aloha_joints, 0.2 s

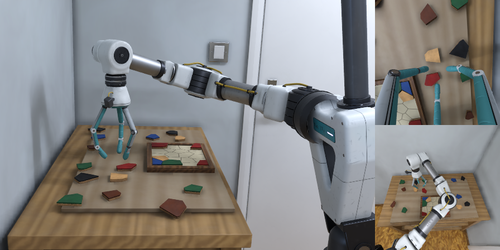R joints 105 51 -77 83 -89 107 -108, 610 -281 77, -1 0 -100, 76 -65 -1, 55, tips 0 -34 200, 29 17 199, -29 17 199. Torso joints 213. Base. Camera 546 906 476, -12 -96 -25, -99 11 4
[1.827, 0.896, -1.338, 1.440, -1.560, 1.873, -1.882, 0.31, 0.000, -0.034, 0.200, 0.029, 0.017, 0.199, -0.029, 0.017, 0.199, 0.213, 0.000, 0.000, 0.000]

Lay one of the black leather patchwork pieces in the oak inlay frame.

[1.837, 0.719, -1.354, 1.213, -1.614, 1.849, -1.652, 0.31, 0.000, -0.033, 0.200, 0.029, 0.017, 0.199, -0.029, 0.016, 0.199, 0.213, 0.000, 0.000, 0.000]
